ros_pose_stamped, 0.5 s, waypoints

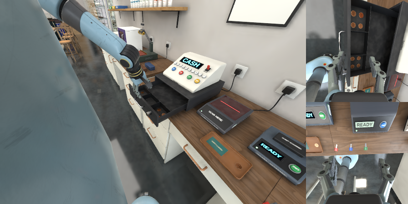R 516 -241 219, 0 0 -100, 0 -100 0, 104. L 317 529 166, 33 19 -92, 94 5 35, 68. Camera 113 73 513, 38 66 -65, 87 -50 0
right_pose: {position: {x: 0.5156, y: -0.2414, z: 0.2194}, orientation: {x: 1.000, y: 0.000, z: -0.001, w: 0.000}}
right_gripper: {position: 0.1040}
left_pose: {position: {x: 0.3174, y: 0.5293, z: 0.1664}, orientation: {x: 0.663, y: 0.723, z: 0.186, w: 0.057}}
left_gripper: {position: 0.0682}

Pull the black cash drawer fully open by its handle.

right_pose: {position: {x: 0.5147, y: -0.2412, z: 0.2199}, orientation: {x: 1.000, y: 0.000, z: 0.000, w: 0.000}}
left_pose: {position: {x: 0.3203, y: 0.5279, z: 0.1698}, orientation: {x: 0.664, y: 0.722, z: 0.187, w: 0.058}}
left_gripper: {position: 0.1040}
